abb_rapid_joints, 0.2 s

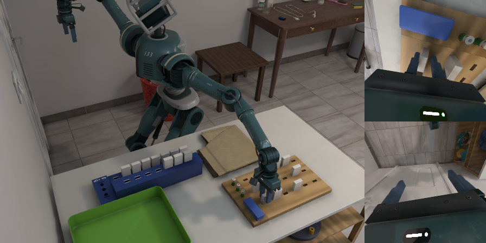R joints -16 135 41 95 -44 100 -148, 381 -293 417, 0 0 -100, 0 100 0, 110. L joints 89 105 -120 34 -65 67 -83, 44 845 50, 1 13 -99, -13 -98 -13, 29. Torso joints 345. Base. Camera 842 1407 1141, -45 -65 -61, -83 56 0
T_ROB_R: MoveAbsJ [-15.5,135.3,40.9,95.1,-44.4,100.3,-147.6], vmax, fine, tool0;
T_ROB_R: g_MoveTo 110.0;
T_ROB_L: MoveAbsJ [89.0,105.2,-119.7,33.6,-64.8,66.5,-82.7], vmax, fine, tool0;
T_ROB_L: g_MoveTo 29.5;
Set_torso [344.9];
Set_base [0.0,0.0,0.0];

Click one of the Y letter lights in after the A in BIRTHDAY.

T_ROB_L: g_MoveTo 1.0;
Set_base [-0.1,0.0,0.0];
